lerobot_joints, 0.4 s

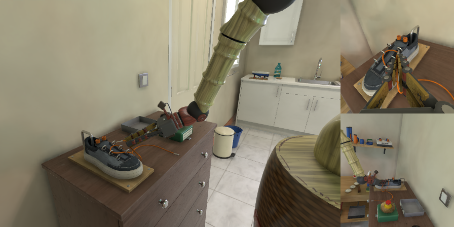R joints 39 2 89 64 110 55 28, 619 -197 102, 86 29 -41, 31 -95 -3, 3. Torso joints 418. Base. Camera 354 389 440, 18 -92 -33, -98 -20 1
{"j1.pos": 38.7, "j2.pos": 2.3, "j3.pos": 89.0, "j4.pos": 63.8, "j5.pos": 109.6, "j6.pos": 54.7, "j7.pos": 27.8, "grip.pos": 2, "t1.pos": 418.1, "forward.pos": 0.0, "left.pos": 0.0, "turn_left.pos": 0.0}

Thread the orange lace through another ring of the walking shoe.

{"j1.pos": 38.7, "j2.pos": 5.2, "j3.pos": 84.0, "j4.pos": 67.9, "j5.pos": 110.9, "j6.pos": 55.4, "j7.pos": 25.3, "grip.pos": 0, "t1.pos": 418.1, "forward.pos": -0.2, "left.pos": 0.0, "turn_left.pos": 0.0}
